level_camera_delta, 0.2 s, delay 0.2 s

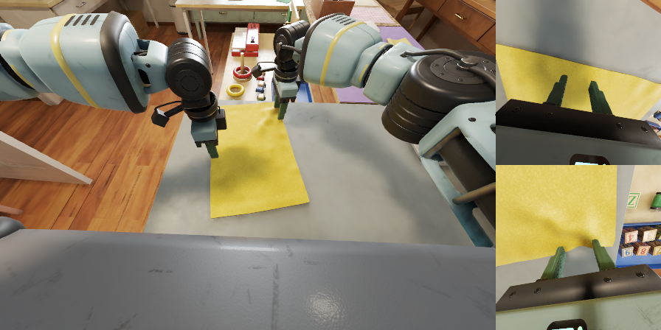R 109 400 461, 1 100 0, -12 0 99, 50. L -92 363 273, 2 100 0, -12 0 99, 41. Base. Camera 428, 0 86 51, 100 0 0

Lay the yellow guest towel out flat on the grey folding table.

R500508505500500500500 L505505457499500500500 B500500500
